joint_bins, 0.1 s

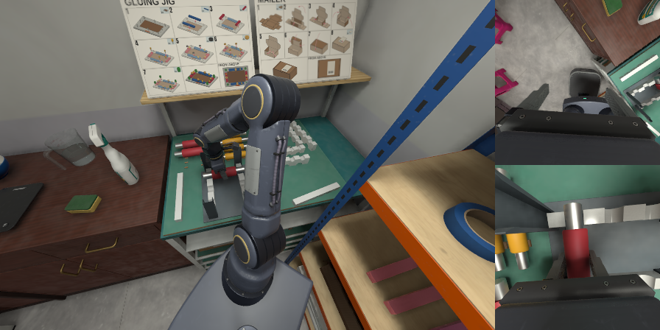R joints 24 14 2 111 -35 57 134, 348 -403 54, -13 -13 -98, -71 71 0, 43. L joints -27 25 0 49 -19 114 20, 458 145 391, 0 0 -100, 0 -100 0, 110. Torso joints 478. Base. Head -58 49. Camera 14 -67 639, 35 -56 -75, -85 -53 0

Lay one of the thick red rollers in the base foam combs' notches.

128 129 128 128 128 127 129 126 128 128 128 128 128 128 128 255 128 128 128 128 128 128
